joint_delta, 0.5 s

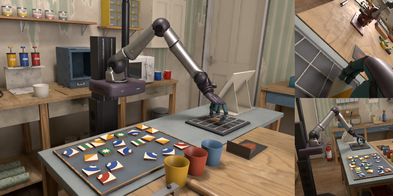R joints -21 52 14 89 -91 34 102, 625 244 912, 10 -14 -98, 99 0 11, 43, tips 15 17 125, 24 74 126, 7 74 125, -10 43 56, -22 41 51. Torso joints 739. Base. Camera 1239 -850 1311, -71 66 -24, 68 73 3

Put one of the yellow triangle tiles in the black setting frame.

R489523490486482504532485t501512498i500495499m500495499r500500500l501499501
